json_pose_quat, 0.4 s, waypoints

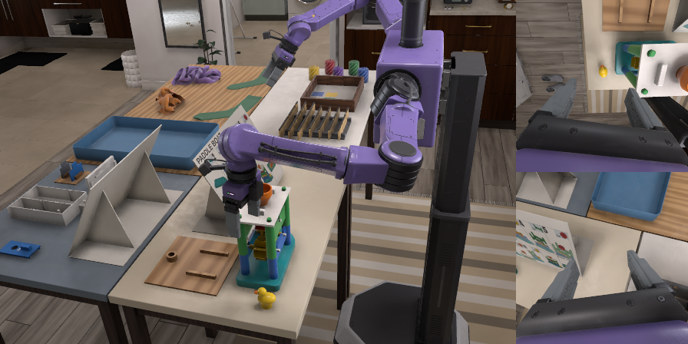R 549 -195 324, 52 25 -82, 44 -90 0, 80. L 372 604 272, 5 -3 -100, -19 -98 2, 80. Base. Camera -4 1512 963, 30 -81 -50, -95 -30 -7
{"right": {"position": [0.549, -0.195, 0.324], "rotation": [0.067, -0.929, -0.213, -0.294], "gripper": 0.080}, "left": {"position": [0.372, 0.604, 0.272], "rotation": [0.011, 0.995, -0.097, 0.026], "gripper": 0.080}, "base": [0.000, 0.000, 0.000]}

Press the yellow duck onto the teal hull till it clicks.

{"left": {"position": [0.366, 0.611, 0.162], "rotation": [0.007, 0.981, 0.020, -0.192]}}
